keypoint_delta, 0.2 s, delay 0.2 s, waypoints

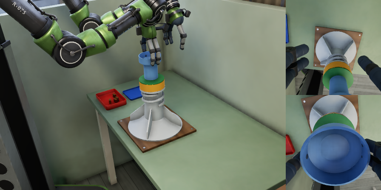R -6 414 1089, 0 100 0, 38 0 -92, 83, tips 0 -48 145, 12 51 147, -12 51 147. L 108 396 1187, 0 100 0, 50 0 -87, 76, tips 0 47 146, 12 -45 147, -12 -46 147. Base. Camera 759, -4 47 88, 100 8 0

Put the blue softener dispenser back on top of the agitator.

R500519500505499486494499512t500538492i500469497m500468497 L499500500504500496500500504t500502500i500498500m500498500 B500500500
